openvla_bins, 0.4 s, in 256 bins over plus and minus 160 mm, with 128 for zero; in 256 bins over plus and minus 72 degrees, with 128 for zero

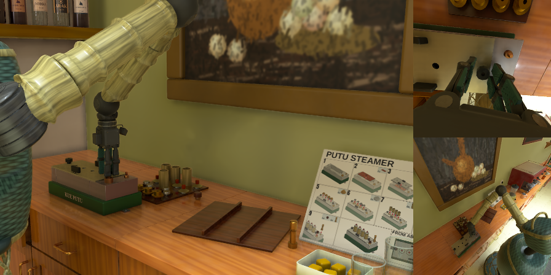R -340 110 1578, -1 98 18, 59 16 -80, 36. Base. Camera 536, 1 -98 -19

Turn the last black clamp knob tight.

129 129 127 128 50 113 82 128 128 128
